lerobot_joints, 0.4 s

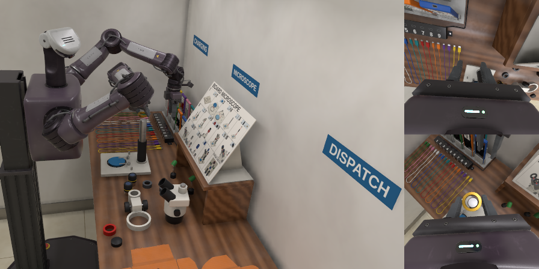R joints 129 18 -95 120 -58 1 -25, 407 114 289, 42 45 -79, 72 -69 -1, 47. L joints 134 19 -138 79 -69 46 -36, 569 197 244, -1 0 -100, 8 -100 0, 42. Torso joints 653. Base. Camera 133 -1339 942, 33 83 -45, 94 -31 11
{"right_j1.pos": 128.5, "right_j2.pos": 17.7, "right_j3.pos": -94.7, "right_j4.pos": 119.8, "right_j5.pos": -57.6, "right_j6.pos": 1.4, "right_j7.pos": -24.9, "right_grip.pos": 43, "left_j1.pos": 134.1, "left_j2.pos": 19.4, "left_j3.pos": -138.0, "left_j4.pos": 78.8, "left_j5.pos": -69.4, "left_j6.pos": 46.0, "left_j7.pos": -35.6, "left_grip.pos": 38, "t1.pos": 653.2, "forward.pos": 0.0, "left.pos": 0.0, "turn_left.pos": 0.0}

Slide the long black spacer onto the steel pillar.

{"right_j1.pos": 126.4, "right_j2.pos": 17.0, "right_j3.pos": -96.7, "right_j4.pos": 120.6, "right_j5.pos": -56.7, "right_j6.pos": -2.1, "right_j7.pos": -25.3, "right_grip.pos": 29, "left_j1.pos": 134.2, "left_j2.pos": 19.4, "left_j3.pos": -138.0, "left_j4.pos": 78.9, "left_j5.pos": -69.4, "left_j6.pos": 46.0, "left_j7.pos": -35.6, "left_grip.pos": 38, "t1.pos": 653.3, "forward.pos": 0.0, "left.pos": 0.0, "turn_left.pos": 0.0}
